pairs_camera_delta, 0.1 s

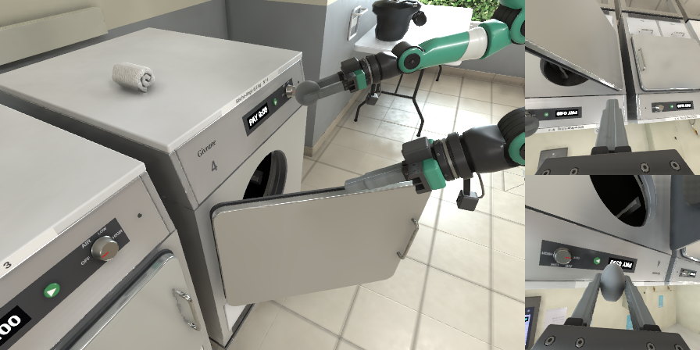R 112 -205 768, -93 29 23, 1 63 -77, 39. L 158 18 533, -77 28 58, -32 61 -73, 0. Base. Camera 1465, -2 -77 -64

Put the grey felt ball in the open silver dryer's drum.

R: position x=+0 y=+20 z=+17 rotation rx=+0.0 ry=+0.0 rz=+0.0 grip=-9 | L: position x=+1 y=+21 z=+17 rotation rx=+0.0 ry=+0.0 rz=-0.1 | base forward=+0 left=+0 turn_left=+0.0
